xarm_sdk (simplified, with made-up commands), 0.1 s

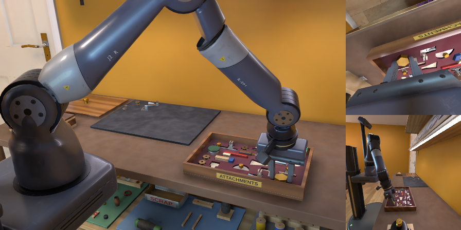R 399 -438 30, 30 0 -96, 2 100 0, 33. Base. Camera -373 -537 515, 82 43 -38, 44 -89 -6
arm.set_servo_cartesian([399.2, -438.0, 29.6, 179.7, 17.2, 178.8])
arm.set_gripper_position(259)
base.move(0.0, 0.0, 0.0)

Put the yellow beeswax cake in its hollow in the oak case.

arm.set_servo_cartesian([400.3, -438.0, 41.9, 179.8, 17.2, 178.8])
